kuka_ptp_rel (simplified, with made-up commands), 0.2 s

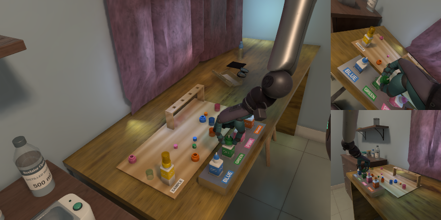R joints 38 58 38 137 15 -42 -51, 402 48 100, 0 0 -100, 98 22 0, 20, tips 15 29 124, 24 62 125, 7 65 125, -10 40 63, -21 39 57. Torso joints 762. Base. Camera 157 647 635, 54 -65 -54, -81 -59 -9

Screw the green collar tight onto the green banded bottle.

PTP_REL {A1 -7.14, A2 2.55, A3 3.56, A4 -1.33, A5 18.98, A6 -14.01, A7 10.51}
GRIP(5.2)
SET_ring({ring_x 0.0, ring_y -0.1, ring_z -1.4})
SET_little({little_x 0.0, little_y 0.5, little_z -1.1})
